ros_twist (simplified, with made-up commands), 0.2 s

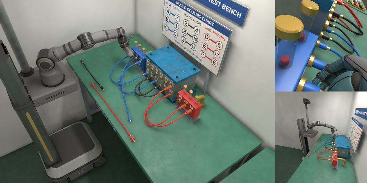R 623 -59 96, 34 11 -93, -22 -96 -19, 13, tips 11 27 104, 20 52 106, 5 52 105. Base. Camera -96 -1242 1190, 37 58 -72, 84 -54 0

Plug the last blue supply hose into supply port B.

twist: {linear: {x: 0.000, y: 0.000, z: 0.000}, angular: {x: 0.00, y: 0.00, z: 0.00}}
gripper: {position: 0.015}
thumb: {thumb_x: -0.001, thumb_y: -0.008, thumb_z: 0.001}
index: {index_x: -0.003, index_y: 0.012, index_z: 0.001}
middle: {middle_x: -0.001, middle_y: 0.013, middle_z: 0.001}
cmd_vel: {linear: {x: 0.000, y: 0.000}, angular: {z: 0.00}}
